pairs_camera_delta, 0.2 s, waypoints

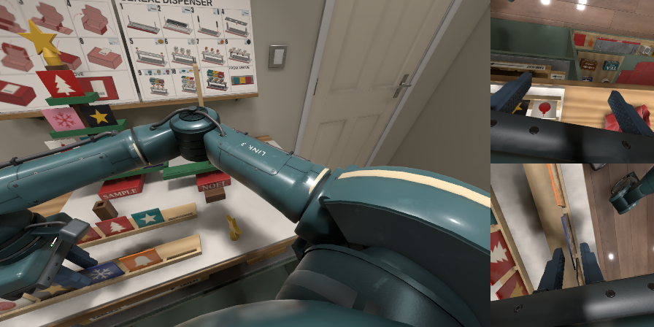R -318 217 325, 13 78 62, 32 55 -77, 24. L -443 285 110, -17 67 72, -96 5 -27, 110. Base. Head -44 36. Camera 440, 0 -81 -59

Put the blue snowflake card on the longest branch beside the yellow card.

R: grip=-24
